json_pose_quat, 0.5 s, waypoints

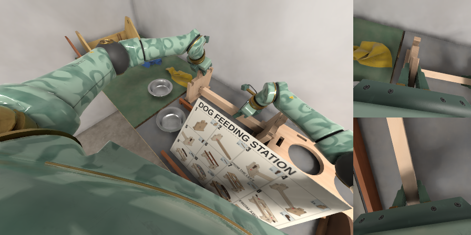R 582 -110 51, 9 25 -96, 94 -35 0, 26. L 679 140 167, 47 -18 -86, -35 -94 0, 16. Base. Camera 125 30 573, 48 23 -84, 43 -90 0
{"right": {"position": [0.582, -0.110, 0.051], "rotation": [0.076, -0.814, -0.565, -0.109], "gripper": 0.026}, "left": {"position": [0.679, 0.140, 0.167], "rotation": [0.046, 0.950, -0.173, 0.257], "gripper": 0.016}, "base": [0.000, 0.000, 0.000]}

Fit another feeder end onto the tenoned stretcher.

{"right": {"position": [0.581, -0.110, 0.053], "gripper": 0.000}, "left": {"position": [0.670, 0.116, 0.168], "rotation": [0.048, 0.949, -0.173, 0.258], "gripper": 0.000}}
